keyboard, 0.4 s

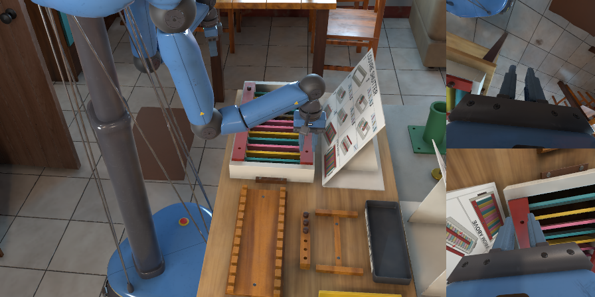R 211 1007 1133, 0 100 0, -99 0 13, 28. L -94 971 1688, 5 100 5, -12 -4 99, 20. Base. Camera 1118, -4 66 75, 100 6 0

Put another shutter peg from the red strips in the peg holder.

R> d13 w92
